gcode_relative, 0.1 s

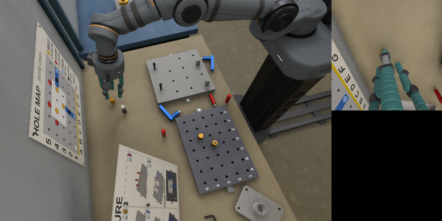R 782 -1 949, 19 -1 -98, -85 -50 -16, 42. Base. Camera 666 486 1606, -9 -47 -88, -96 26 -4

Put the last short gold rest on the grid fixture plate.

G91 G1 X2.7 Y-1.7 Z-3.9
